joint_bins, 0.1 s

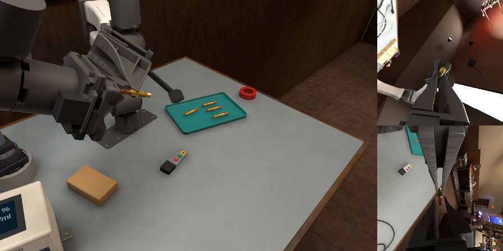R joints 49 3 87 30 68 78, 288 114 306, 25 84 -48, 14 46 88, 19. L joints 24 -63 154 -10 62 -54, 288 144 292, 60 -79 14, 34 41 85, 9. Camera 584 -111 527, -46 64 -62, 79 62 5

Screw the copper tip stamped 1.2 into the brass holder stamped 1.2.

128 129 126 124 126 87 66 128 128 128 128 128 128 14
